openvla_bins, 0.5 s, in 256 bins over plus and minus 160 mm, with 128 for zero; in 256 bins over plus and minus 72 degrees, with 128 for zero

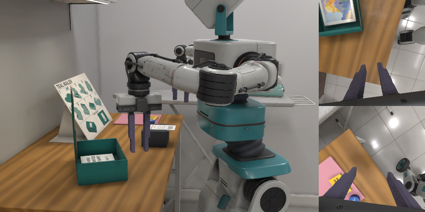R 115 -39 2015, 0 98 21, 63 16 -76, 80. L -61 126 1133, -1 98 22, 96 -5 26, 30. Base. Camera 519, 0 -98 -21

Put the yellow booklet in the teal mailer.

145 133 203 127 143 132 159 128 128 128 128 128 128 59 128 128 128
